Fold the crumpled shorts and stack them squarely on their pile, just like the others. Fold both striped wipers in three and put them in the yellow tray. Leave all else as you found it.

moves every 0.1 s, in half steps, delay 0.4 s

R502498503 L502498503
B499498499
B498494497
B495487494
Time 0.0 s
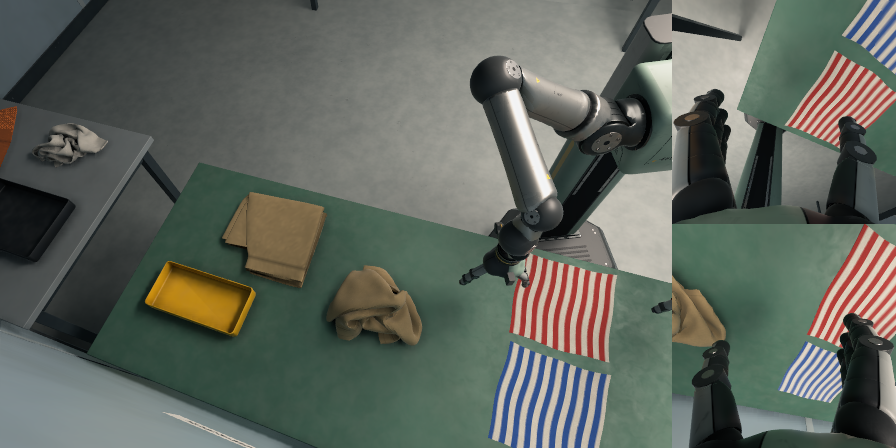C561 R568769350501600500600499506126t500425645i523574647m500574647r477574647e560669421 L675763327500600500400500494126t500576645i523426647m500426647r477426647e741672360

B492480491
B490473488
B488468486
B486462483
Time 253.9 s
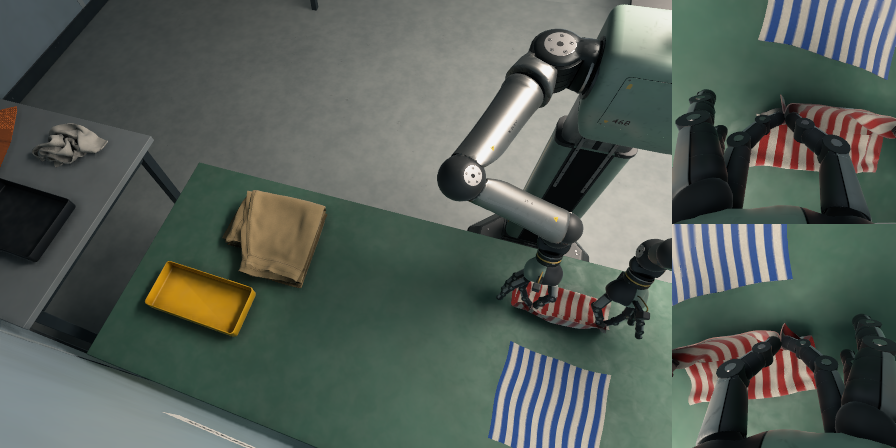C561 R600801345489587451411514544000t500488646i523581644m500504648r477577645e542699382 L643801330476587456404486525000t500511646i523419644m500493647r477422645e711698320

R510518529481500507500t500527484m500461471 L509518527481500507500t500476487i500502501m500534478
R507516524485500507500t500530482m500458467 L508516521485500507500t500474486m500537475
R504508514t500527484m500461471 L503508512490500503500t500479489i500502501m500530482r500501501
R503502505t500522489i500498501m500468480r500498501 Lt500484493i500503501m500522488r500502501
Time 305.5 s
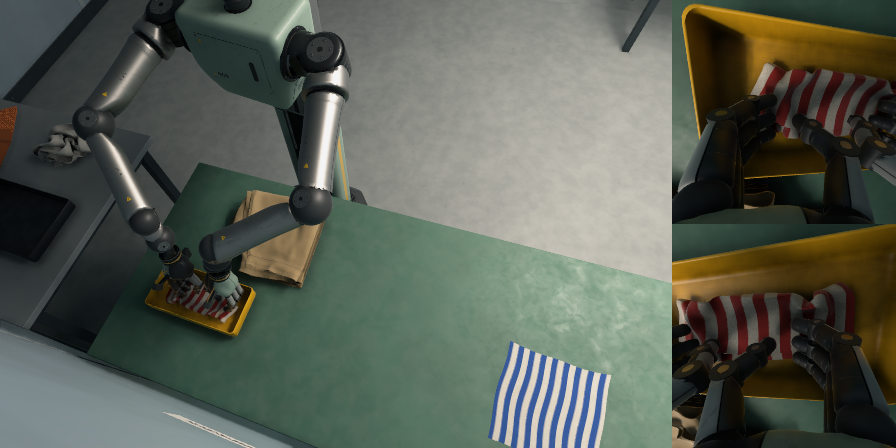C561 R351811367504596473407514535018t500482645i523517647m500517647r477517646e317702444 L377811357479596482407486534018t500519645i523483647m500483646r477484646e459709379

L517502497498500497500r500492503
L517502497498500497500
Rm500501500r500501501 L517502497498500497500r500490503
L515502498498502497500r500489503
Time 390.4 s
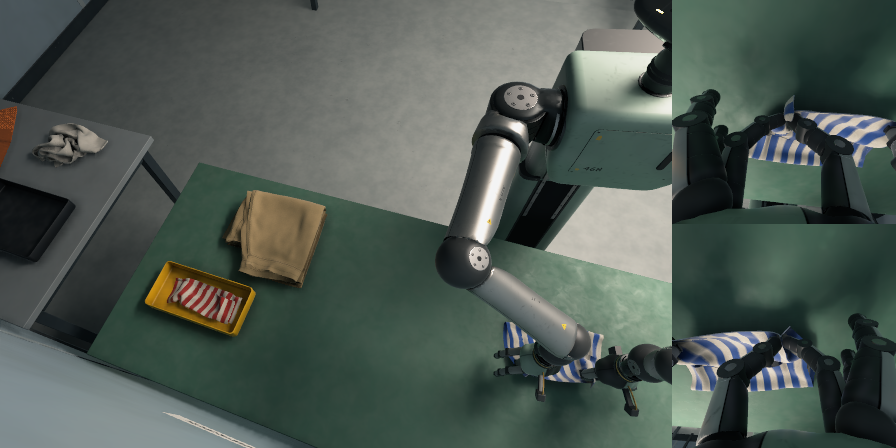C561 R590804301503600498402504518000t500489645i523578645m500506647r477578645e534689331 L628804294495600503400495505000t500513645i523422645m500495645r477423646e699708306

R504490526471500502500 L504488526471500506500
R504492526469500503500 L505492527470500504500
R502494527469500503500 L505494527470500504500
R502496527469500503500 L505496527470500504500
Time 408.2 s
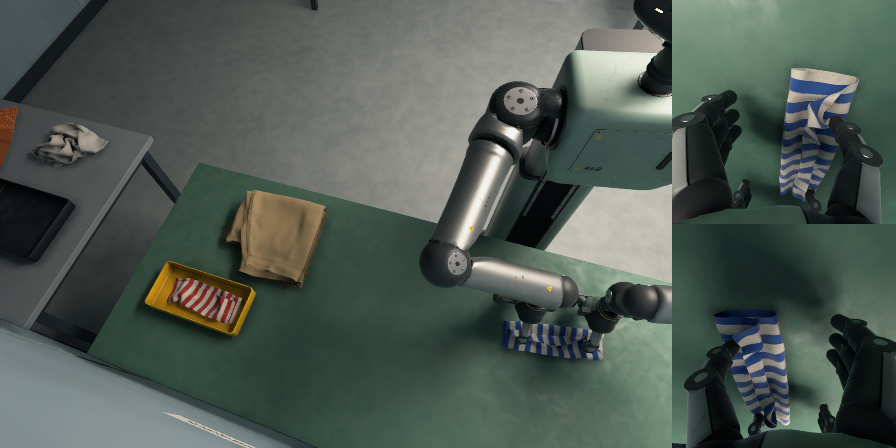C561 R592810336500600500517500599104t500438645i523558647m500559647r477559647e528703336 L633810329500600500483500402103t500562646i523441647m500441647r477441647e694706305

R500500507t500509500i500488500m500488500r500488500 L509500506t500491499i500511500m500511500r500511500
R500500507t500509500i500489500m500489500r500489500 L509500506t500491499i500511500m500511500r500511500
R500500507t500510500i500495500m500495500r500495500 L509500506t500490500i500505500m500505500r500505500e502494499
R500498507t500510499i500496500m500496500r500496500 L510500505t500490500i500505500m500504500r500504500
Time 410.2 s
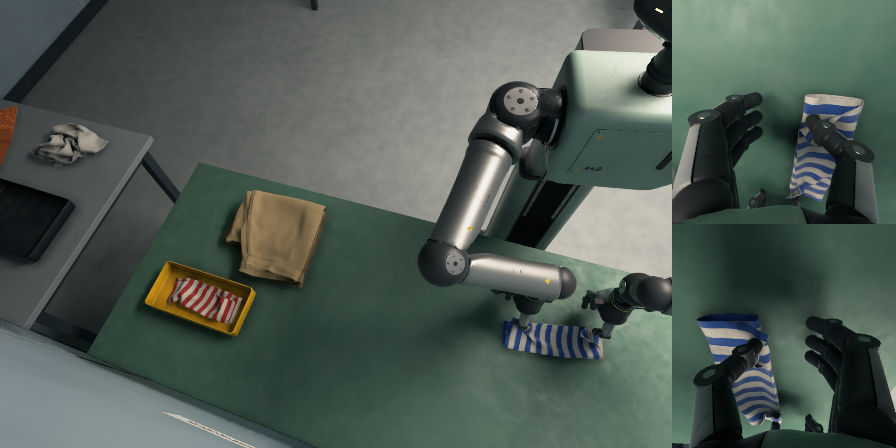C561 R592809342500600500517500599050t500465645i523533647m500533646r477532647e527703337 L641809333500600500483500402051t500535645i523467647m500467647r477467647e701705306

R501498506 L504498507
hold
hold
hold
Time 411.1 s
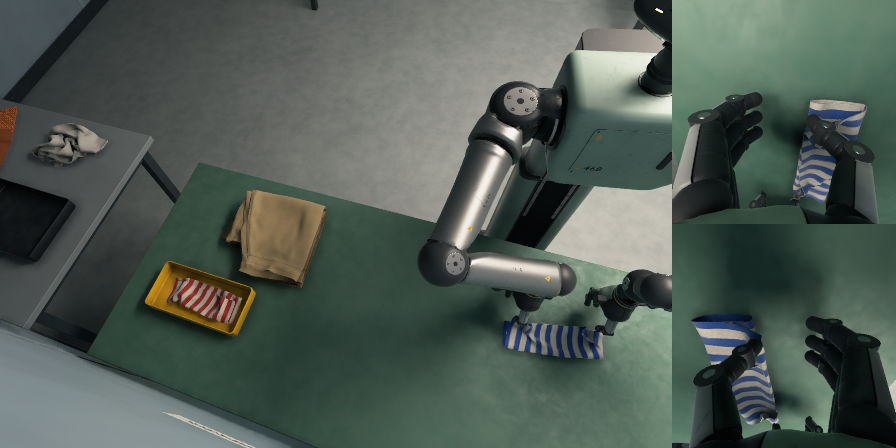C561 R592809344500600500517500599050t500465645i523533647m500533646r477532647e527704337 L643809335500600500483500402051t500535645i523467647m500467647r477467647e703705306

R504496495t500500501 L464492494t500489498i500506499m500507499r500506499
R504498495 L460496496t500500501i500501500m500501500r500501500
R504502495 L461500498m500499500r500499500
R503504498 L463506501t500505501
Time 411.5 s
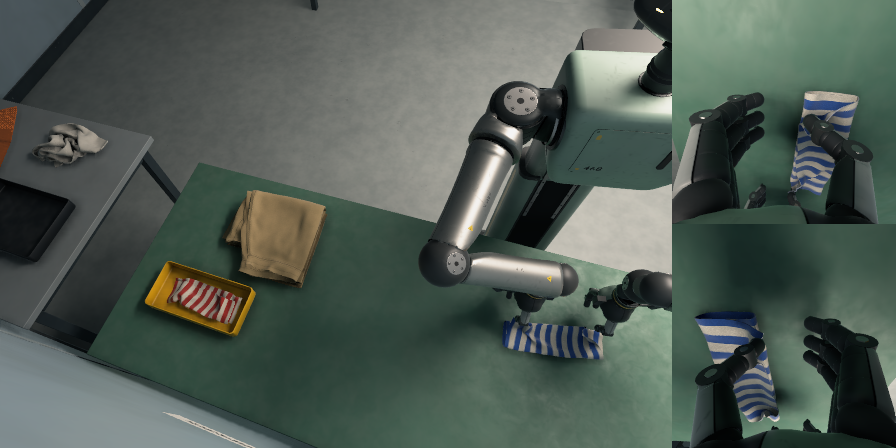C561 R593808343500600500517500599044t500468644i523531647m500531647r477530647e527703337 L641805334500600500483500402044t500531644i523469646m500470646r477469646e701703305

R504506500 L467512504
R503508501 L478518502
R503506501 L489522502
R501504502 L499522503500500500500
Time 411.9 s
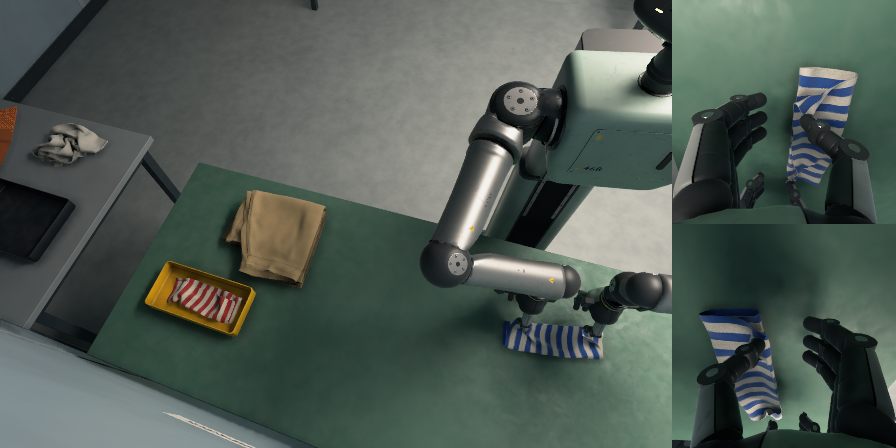C561 R593808341500600500517500599044t500468645i523530647m500530647r477530647e528703336 L632804332500600500483500402039t500529645i523471646m500472646r477472646e693703304

R501502502 L503516501
L503508501
hold
hold
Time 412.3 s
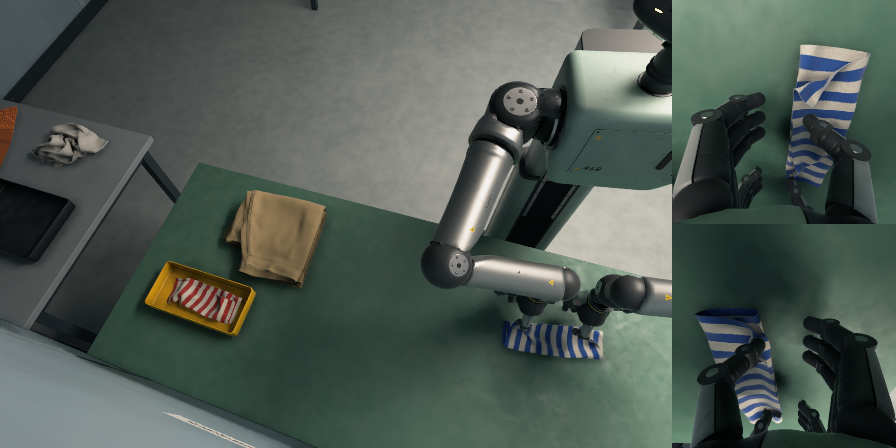C561 R594810341500600500517500599044t500468645i523530647m500530647r477530647e529704336 L627808333500600500483500402043t500532645i523471646m500471646r477470646e687706305

hold
L508498502
R497500502 L514498501
R495500503 L519498500
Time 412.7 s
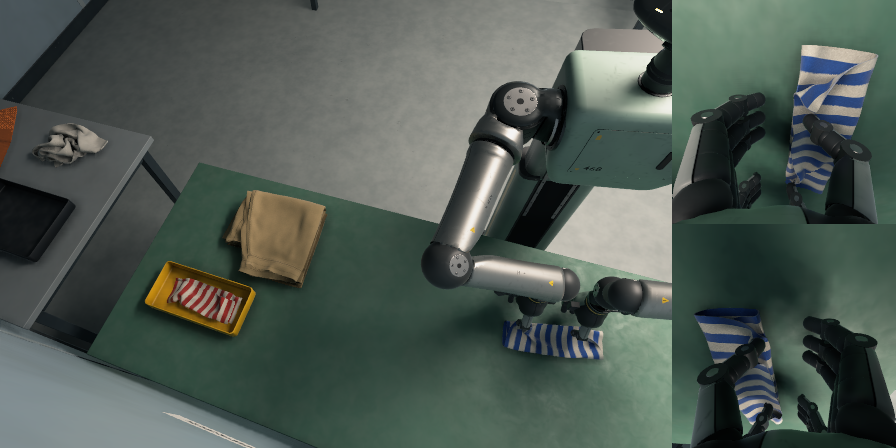C561 R594810341500600500517500599044t500468645i523530647m500530647r477530647e529704336 L627811332500600500483500401044t500532645i523471646m500471646r477470646e688708305

R495500503 L523498500
R495500503 L525498499e521490499
R493500504 L528498499
R491498505 L529498501
R491498505 L527496502
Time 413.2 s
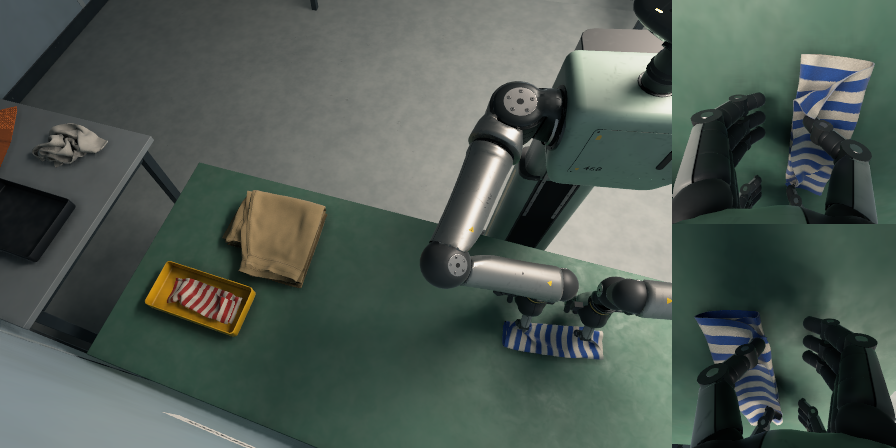C561 R593810341500600500517500599044t500468645i523530647m500530647r477530647e528704337 L630810332500600500483500402044t500532645i523471646m500471646r477470646e690707305

R492498502 L527496502
R492498502 L528496504
R493498504 L530496503
R493498504 L528496504
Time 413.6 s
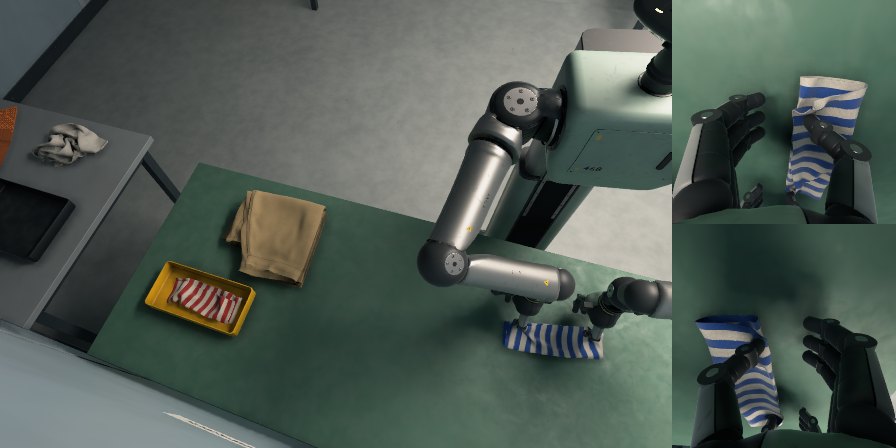C561 R592810342500600500517500599044t500468645i523530647m500530647r477530647e527704338 L636810332500600500483500401044t500532645i523471646m500471646r477470646e696706305

R495498503 L524496502
R495498503 L522496501
R495498503 L517498501
L513498502
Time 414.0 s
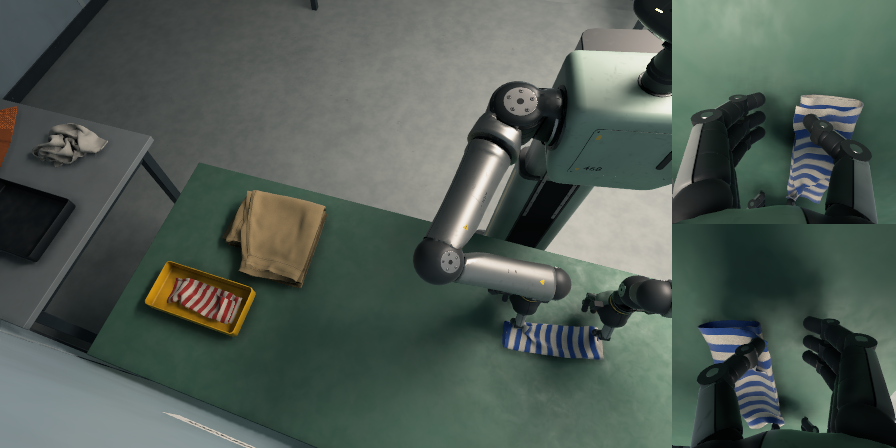C561 R590810342500600500517500599044t500468645i523530647m500530647r477530647e525704338 L642810332500600500483500402044t500532645i523471646m500471646r477470646e702705306

R498500501
hold
hold
hold
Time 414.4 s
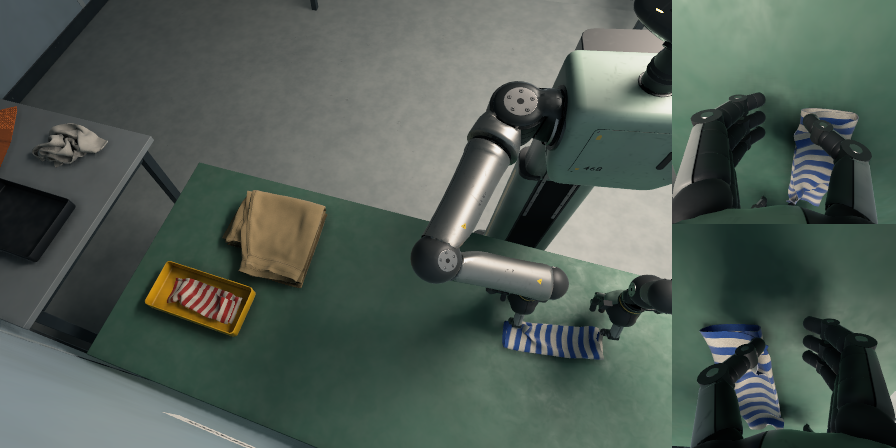C561 R589810342500600500517500599044t500468645i523530647m500530647r477530647e524704339 L647809332500600500483500402044t500532645i523471646m500471646r477470646e707704307

R501490502 L498490501
R501482502 L495482499
R501474497e500480496 L485476498
R503470493e502474492 L476474496
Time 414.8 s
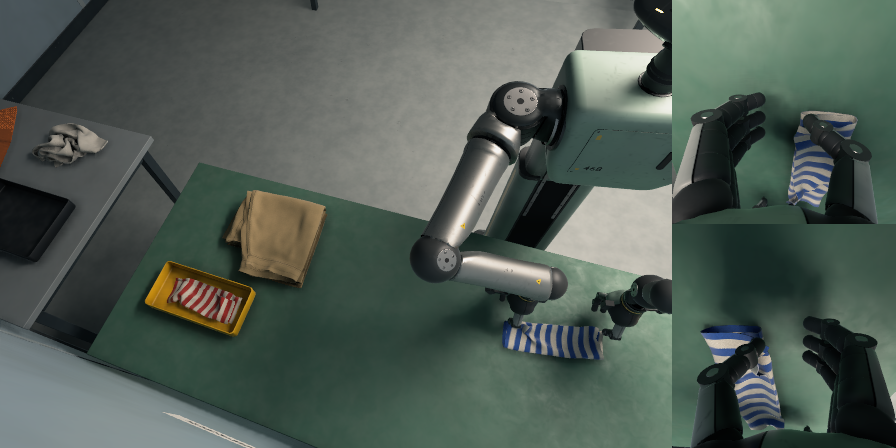C561 R588810342500600500517500599044t500468645i523530647m500530647r477530647e523704339 L647809332500600500483500402044t500532645i523471646m500471646r477470646e708704307

R511474487 L471478492
R518480480 L466484490
R522486475 L463490490
R521492478 L466494490
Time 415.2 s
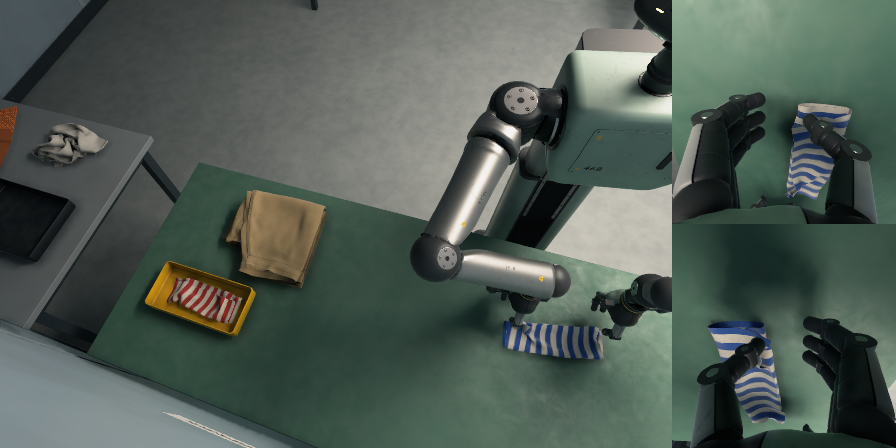C561 R588806341500600500517500599044t500468645i523530647m500530647r477529647e523701339 L645805331500600500483500402044t500532645i523471646m500471646r477470646e706702306

R517496482 L473496493
R513496490 L481496495
R507498496
hold
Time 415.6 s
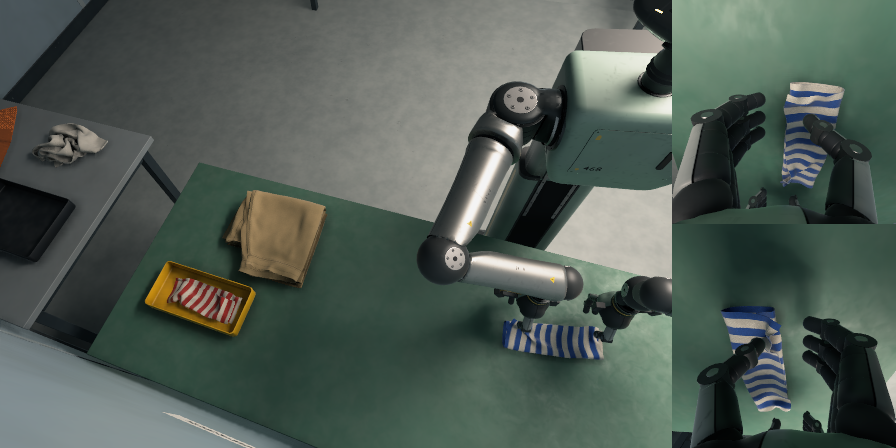C561 R592802337500600500517500599044t500468645i523530647m500530647r477529647e526698336 L638802329500600500483500402044t500532645i523471646m500471646r477470646e700700305

hold
L499500503
hold
R509500499
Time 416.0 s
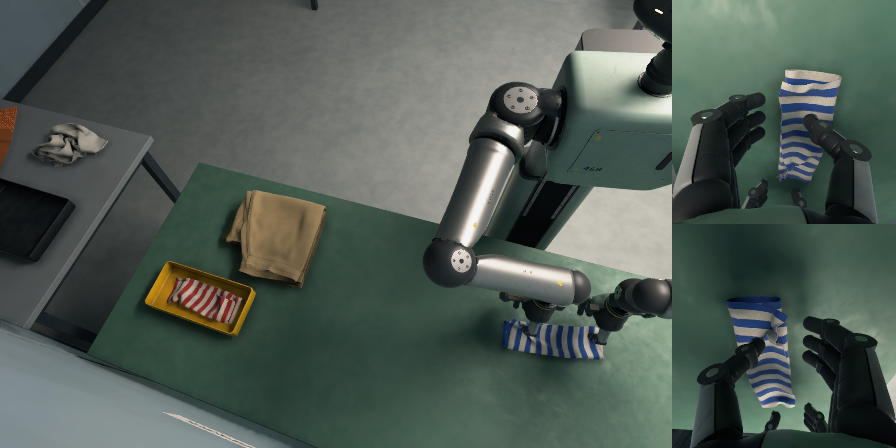C561 R594802334500600500517500599044t500468645i523530647m500530647r477529647e529697335 L634802328500600500483500402044t500532645i523471646m500471646r477470646e696700304

R520502497 L501498502
R531510497
R536518497
R532528499
R524534502
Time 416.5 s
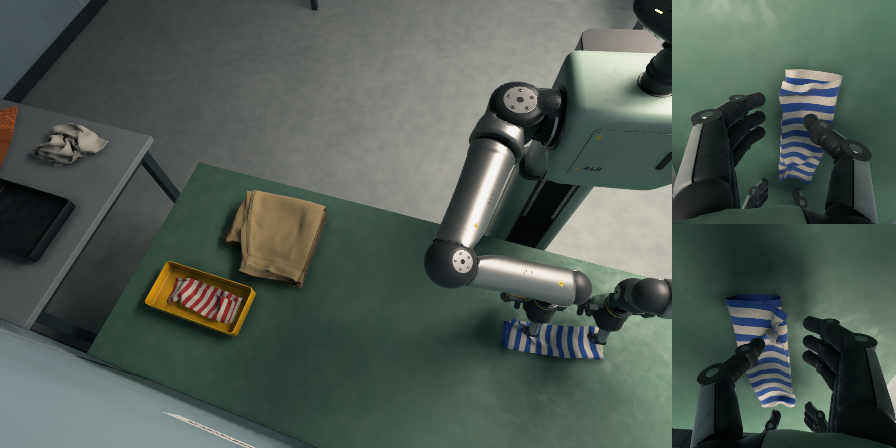C561 R596802334500600500517500599044t500468645i523530647m500530647r477529647e530698334 L634802328500600500483500402044t500532645i523471646m500471646r477470646e696700304

R512528504
R505518504
R502508503
hold
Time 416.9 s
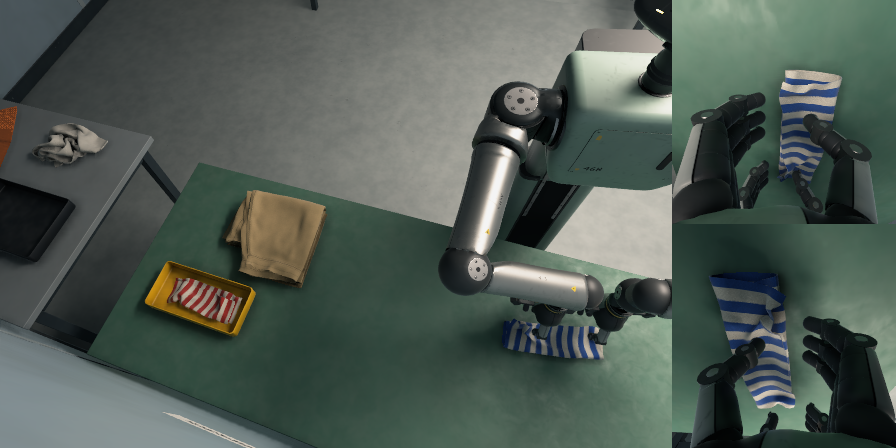C561 R603807333500600500517500599044t500468645i523530647m500530647r477529647e536702332 L634802328500600500483500402044t500532645i523471646m500471646r477470646e696700304

hold
hold
R496498505
R491498508
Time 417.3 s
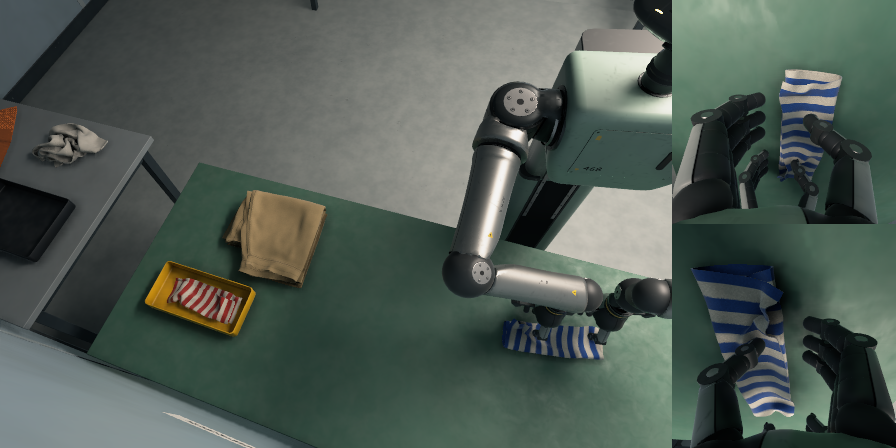C561 R604811334500600500517500599044t500468645i523530647m500530647r477529647e539705332 L634802328500600500483500402044t500532645i523471646m500471646r477470646e696700304

R487498513
R483498515
R482498516
R480498517
R479498515
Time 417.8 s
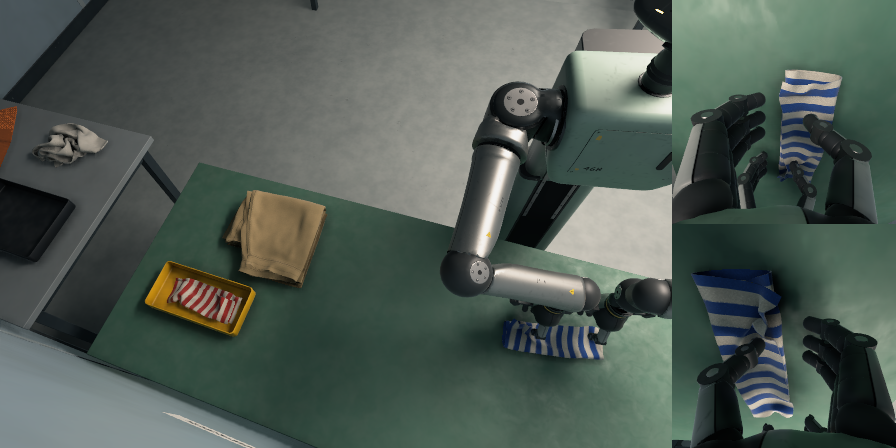C561 R602811335500600500517500599044t500468645i523530647m500530647r477529647e538705332 L634802328500600500483500402044t500532645i523471646m500471646r477470646e696700304

R479496515e481490507
R478496514
R477496512
R478498514
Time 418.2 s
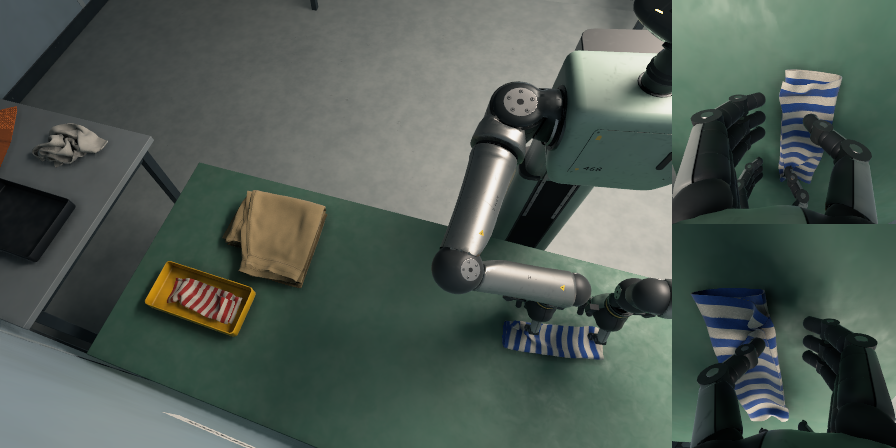C561 R598811338500600500517500599044t500468645i523530647m500530647r477529647e534705334 L634802328500600500483500402044t500532645i523471646m500471646r477470646e696700304

R478498511
R478498511
R477498509
R479498508
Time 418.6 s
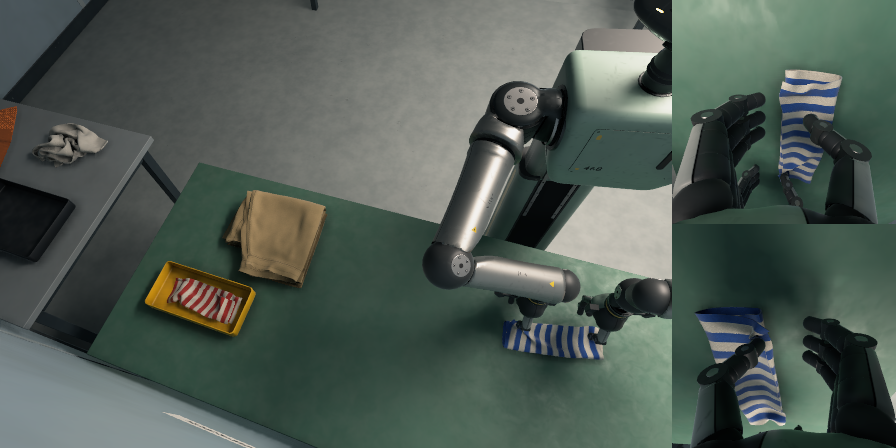C561 R593810340500600500517500599044t500468645i523530647m500530647r477529647e529703336 L634802328500600500483500402044t500532645i523471646m500471646r477470646e696700304

R481498507
R485498507
R490498503
R494500501
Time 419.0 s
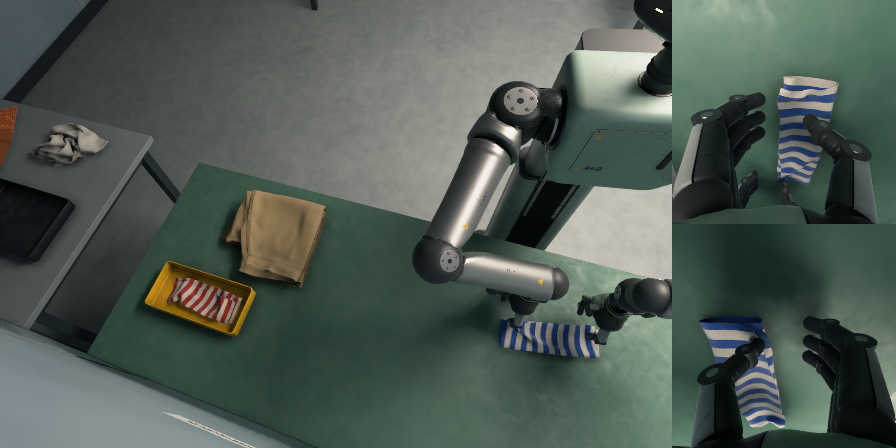C561 R588810342500600500517500599044t500468645i523530647m500530647r477529647e525703338 L634802328500600500483500402044t500532645i523471646m500471646r477470646e696700304

hold
hold
hold
R503486501
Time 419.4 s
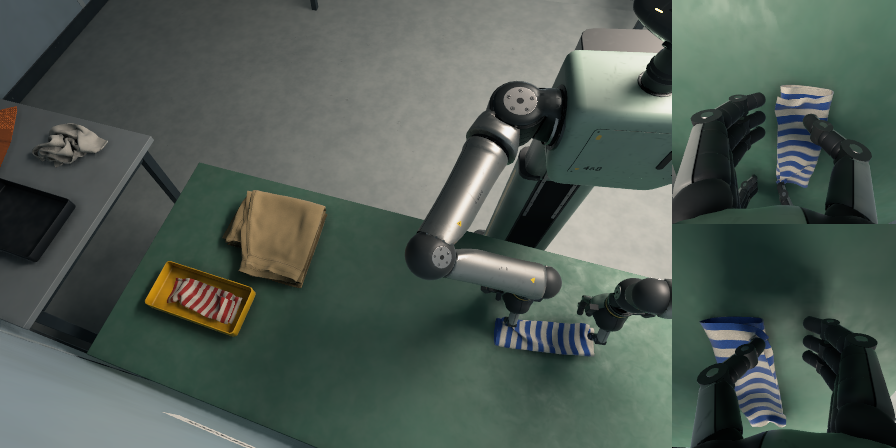C561 R585810343500600500517500599044t500468645i523530647m500530647r477529647e521702341 L634802328500600500483500402044t500532645i523471646m500471646r477470646e696700304

R504474500
R513468490
R522466479
R532474471
R538484470
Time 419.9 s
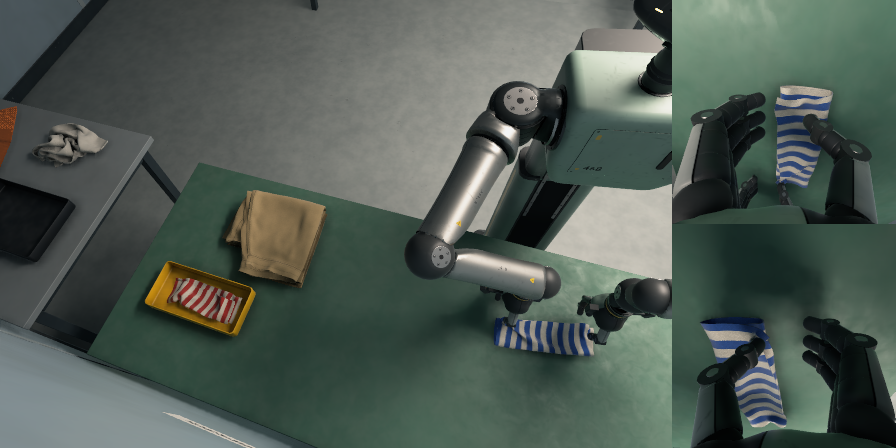C561 R585809343500600500517500599044t500468645i523530647m500530647r477529647e521702341 L634802328500600500483500402044t500532645i523471646m500471646r477470646e696700304

R530492477
R520496483
R510498494
hold
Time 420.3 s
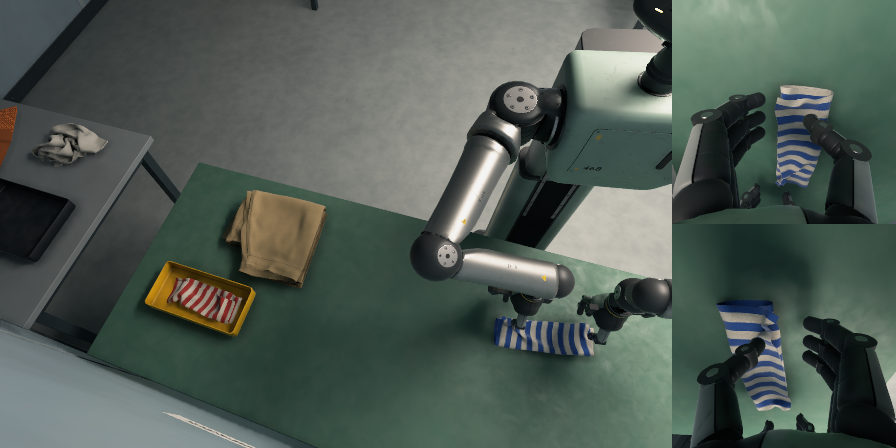C561 R590803338500600500517500599044t500468645i523530647m500530647r477529647e524698338 L634802328500600500483500402044t500532645i523471646m500471646r477470646e696700304

hold
hold
R493500504e494492501 L495500503t500496500i500503500m500503500r500503500
R486500508 L488502503t500495500i500505500m500505500r500504500
